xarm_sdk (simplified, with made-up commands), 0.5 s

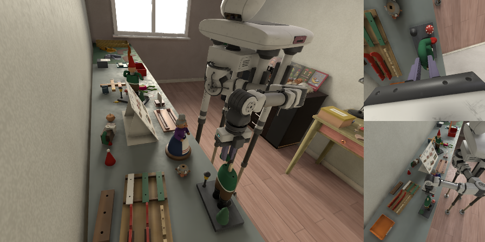R 521 335 260, -2 3 -100, -93 37 3, 18. Base. Camera 985 577 716, -56 -62 -55, -78 62 9
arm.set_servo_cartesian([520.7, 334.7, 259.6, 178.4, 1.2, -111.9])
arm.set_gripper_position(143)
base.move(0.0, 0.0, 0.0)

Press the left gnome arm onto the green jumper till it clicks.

arm.set_servo_cartesian([515.4, 334.7, 248.3, 178.4, 1.1, -111.9])
arm.set_gripper_position(68)
base.move(-0.1, -0.1, 0.0)
